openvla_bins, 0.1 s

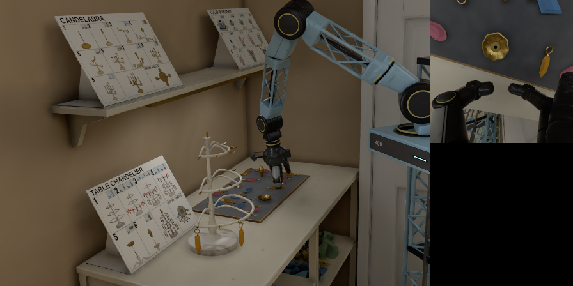R 275 177 2069, 19 94 27, 20 -31 93, 26, tips 0 -26 158, 30 122 160, 0 24 160, -30 124 157. Base. Camera 788, -5 -97 -26

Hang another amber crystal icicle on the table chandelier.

129 126 148 126 128 119 44 128 128 128 128 128 128 128 128 128 128 128 128 128 128 128
